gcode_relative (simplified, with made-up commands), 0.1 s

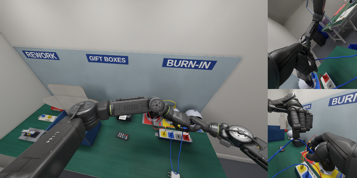R 366 -292 998, 12 67 -73, 88 27 39, 22, tips 13 22 104, 20 56 105, 6 57 105, -8 34 56, -18 33 50. L 329 -265 1034, -13 -39 -91, 42 81 -41, 0, tips 15 -33 91, 17 -44 92, 5 -38 55, -8 -35 48, -18 -35 44. Base. Camera 138 -10 1461, 78 -6 -63, -8 -100 0

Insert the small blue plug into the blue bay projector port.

T1 G91 G1 X0.0 Y0.0 Z0.0 A0.0 B0.0 C0.0 S21.3
